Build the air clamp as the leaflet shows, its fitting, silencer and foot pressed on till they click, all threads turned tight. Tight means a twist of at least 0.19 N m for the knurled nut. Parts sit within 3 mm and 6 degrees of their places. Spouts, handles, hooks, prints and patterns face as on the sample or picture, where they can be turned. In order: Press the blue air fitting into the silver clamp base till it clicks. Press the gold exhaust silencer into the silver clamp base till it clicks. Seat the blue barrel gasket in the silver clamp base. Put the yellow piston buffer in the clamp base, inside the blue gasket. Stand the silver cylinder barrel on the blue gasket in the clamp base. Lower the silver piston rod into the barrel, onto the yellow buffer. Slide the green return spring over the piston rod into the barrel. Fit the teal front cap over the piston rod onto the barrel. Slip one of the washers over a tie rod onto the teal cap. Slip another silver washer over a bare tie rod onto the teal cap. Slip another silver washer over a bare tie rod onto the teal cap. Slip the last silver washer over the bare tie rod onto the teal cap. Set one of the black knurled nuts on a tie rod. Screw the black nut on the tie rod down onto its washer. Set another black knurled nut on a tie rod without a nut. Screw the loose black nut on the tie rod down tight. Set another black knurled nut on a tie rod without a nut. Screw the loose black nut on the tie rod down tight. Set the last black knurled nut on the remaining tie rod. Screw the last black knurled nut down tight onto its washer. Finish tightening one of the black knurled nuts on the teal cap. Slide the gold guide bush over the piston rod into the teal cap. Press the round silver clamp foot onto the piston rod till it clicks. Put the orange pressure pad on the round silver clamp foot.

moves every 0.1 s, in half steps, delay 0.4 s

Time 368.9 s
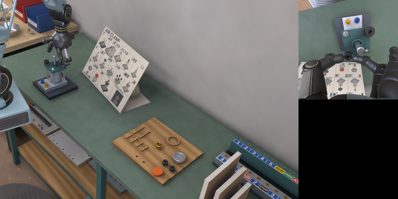C538 R412753644500600500439500579021t500477658i530621660m500522660r470616664e393593570

Rr500505496
hold
Rt500503500m500497500
R503500496500502500500t500505500m500495500
R503500496500514500500m500495500
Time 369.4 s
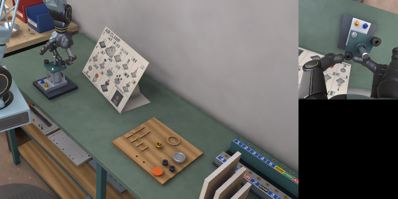C538 R412753644500600500417500556021t500477658i530624657m500522660r470620661e395593569

R503502496500540500500t500501499i500499501m500496498
R502502498500566500500t500506496i500496504m500488493r500498501
R502502498500586502500t500511493i500493506m500480488r500495504
R503502496500596502500t500513492i500492506m500477486r500492507
R503502496500600500500t500515492i500492506m500476486r500493505
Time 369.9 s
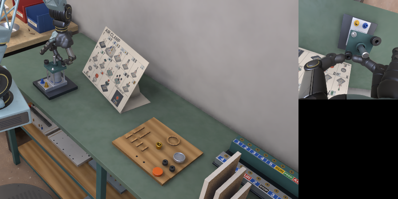C538 R412753644500600500420500559017t500479658i530624657m500520661r470623659e395593569

R503502496500602500500i500492506r500495504
R503502496500602500500i500492505r500495503
R503502496500600500500t500514492i500492505r500494504
R503502496500600500500i500492505m500476486
R505502497500600500500t500513492i500492505m500477486r500495503
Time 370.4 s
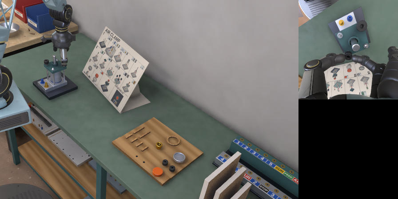C538 R412753644500600500480500598017t500480658i530616664m500520660r470613666e390593571

R505502497500592500500i500492505m500477487e463514541
R505502497500558500500i500491504m500478487
Ri500493503r500497501
Rt500512493r500497501
Rr500497501
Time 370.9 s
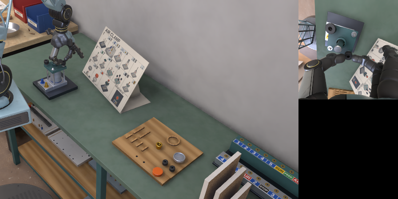C538 R412753644500600500564500577016t500480658i530604671m500520661r470606671e384593574

Rm500480488r500496502
Rt500506497m500490495r500499501
R504502499500496500500t500499500m500499500r500501499
R504504499500478500500m500501500
R504504499500452500500t500499500r500502499
R503502496500426502500t500499500m500502500
R502502498500410502500t500498500m500503500
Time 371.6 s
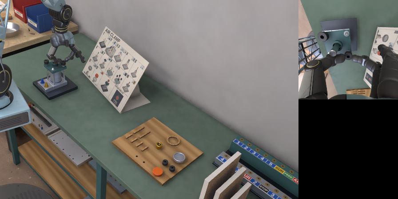C538 R412753644500600500582500558016t500480658i530595676m500519661r470599675e382593575

R502502498502402500500t500497500i500502499m500502500r500501499
R502502498502398500500t500498500i500510495m500501500r500507496
R503500496500398500500i500516491r500515490
R505502497500398500500i500517490r500516489
R504502499500400502500i500515490r500514489
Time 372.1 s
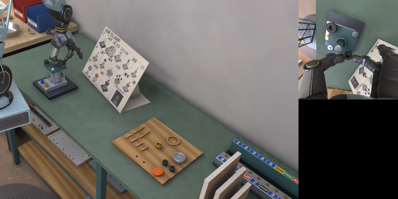C538 R412753644500600500547501588019t500478658i530595676m500521661r470602673e385593574

R502502498500400502500i500512492m500499499r500510492
R502500498502400500500i500510493
R503502496502418500500i500507495r500504497
R503502496500454500500
R502502498
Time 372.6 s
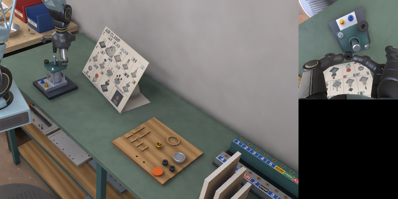C538 R412754644500600500460500592022t500476658i530614665m500522661r470618662e391593571

hold
Ri500501499
Rt500501500m500499500
R505502497502502502500t500505500m500495500
R503502496500508502500
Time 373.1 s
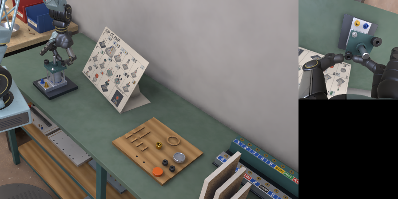C538 R412754644500600500417500556022t500476658i530624658m500521660r470625657e396594569

R502502498500530500500t500501500m500499500
R502502498500554500500t500502498i500498502m500495497r500498502
R503502496500578500500i500495505m500494497r500495505
R503502496500594500500t500504497i500493506m500494497r500494505e467508542
R503500496500600500500i500496504m500493498r500496504
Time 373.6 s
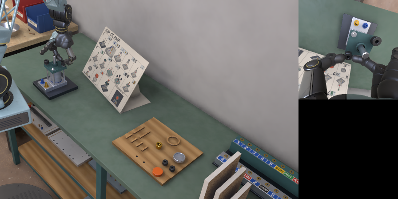C538 R412754644500600500419500558017t500479658i530625657m500520660r470625657e396594569

R503500496500600500500t500505498i500498502m500492497r500498502
R503500496500600502500i500500499m500491496
R503502496500600502500t500506497m500490496r500499501
R503502496500602500500t500507496i500499501m500489495
R503502496498602500500r500499501
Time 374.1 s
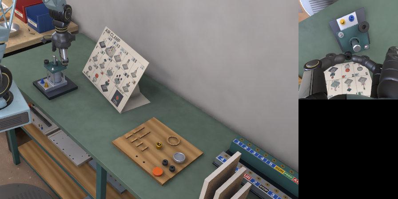C538 R412754644500600500474500596016t500479658i530617663m500519660r470617663e390593571

R503502496498600500500t500508496i500503498m500488494r500498501
R502502498500572500500
Ri500499500m500486493r500499501
R503502496500506500500t500509495i500499501m500485493r500502499
Ri500498501m500484492r500503498
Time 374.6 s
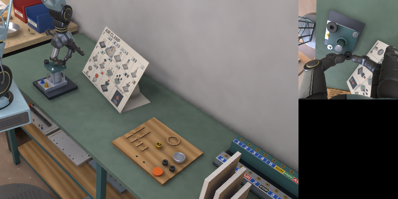C538 R412754644500600500559500581016t500479658i530615666m500519660r470617664e384593574

Rt500510495i500495503r500501499
Rt500507497i500497502m500489495
R502502498500498500500t500502499i500502499m500497499
R502502498500488500500t500499500m500501500
R502502498502464502500
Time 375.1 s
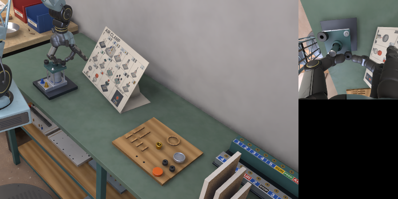C538 R412754644500600500582500558016t500479658i530615665m500519660r470614666e382593575

R502502498502438502500t500498500
R503502496500416500500t500498500m500502500e507510524
R503502496500404500500t500498500
R502502498500400500500t500498500i500501499
R504502499502400500500i500505496r500505496
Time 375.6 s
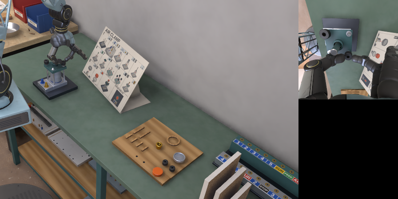C538 R412754644499600500571500570017t500479658i530615665m500520660r470614666e383593575

R504502499502398502500r500508494
R503500496500398502500i500509492r500509493
R502502498500400500500i500505496r500506494
R502502498500400500500i500505496
R502502498502406500500i500505496r500503497
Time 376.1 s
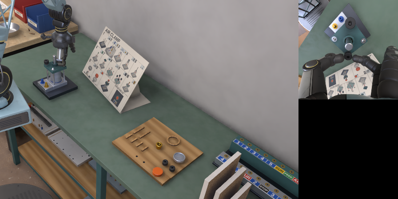C538 R412754644500600500494500600021t500477658i530616665m500521660r470616664e388593572

R505502497502438500500r500503497
Ri500502498r500503497
Rr500503497
Ri500502498r500503497
Ri500503497r500506494
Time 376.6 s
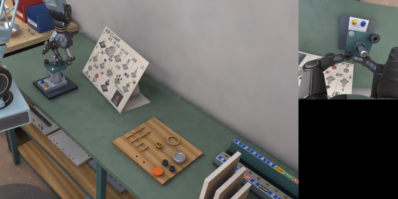C538 R412754645500600500420500560022t500476658i530623658m500521660r470620661e395594569

R503500496t500504500i500502498m500496500
R503500496500502502500t500505500m500495500
R502500498500518502500m500495500
R502502498500544500500t500502498i500502498m500495497r500505496e477510540
R502502498500570500500i500500499r500503497
